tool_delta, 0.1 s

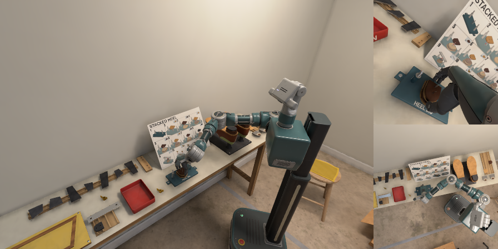R -19 891 897, 0 100 0, -60 0 80, 57, tips 15 10 124, 24 83 125, 6 82 125, -10 42 58, -21 40 53. Base. Camera 937, 1 53 85, 100 -1 0

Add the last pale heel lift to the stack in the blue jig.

R500500500500500500501t500499500i500501500m500501500r500498505l500499503 B500500500
